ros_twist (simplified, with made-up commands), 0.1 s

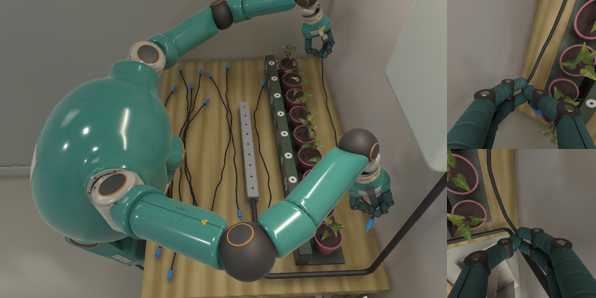R 645 -230 232, 40 -7 -91, 92 0 40, 0, tips 0 -9 146, 12 2 146, -12 1 147. L 643 359 227, 40 6 -92, -90 -16 -40, 0, tips 0 11 146, 12 -1 147, -12 2 146. Base. Camera 281 -652 1009, 2 62 -78, 100 -4 -1

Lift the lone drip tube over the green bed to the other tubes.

right_twist: {linear: {x: -0.063, y: -0.002, z: 0.066}, angular: {x: 0.03, y: -0.23, z: 0.00}}
right_gripper: {position: 0.000}
right_thumb: {thumb_x: 0.000, thumb_y: 0.000, thumb_z: 0.000}
right_index: {index_x: 0.000, index_y: 0.000, index_z: 0.000}
right_middle: {middle_x: 0.000, middle_y: 0.000, middle_z: 0.000}
left_twist: {linear: {x: -0.063, y: 0.003, z: 0.067}, angular: {x: -0.01, y: -0.24, z: 0.00}}
left_gripper: {position: 0.000}
left_thumb: {thumb_x: 0.000, thumb_y: 0.000, thumb_z: 0.000}
left_index: {index_x: 0.000, index_y: 0.000, index_z: 0.000}
left_middle: {middle_x: 0.000, middle_y: 0.000, middle_z: 0.000}
cmd_vel: {linear: {x: 0.000, y: 0.000}, angular: {z: 0.00}}
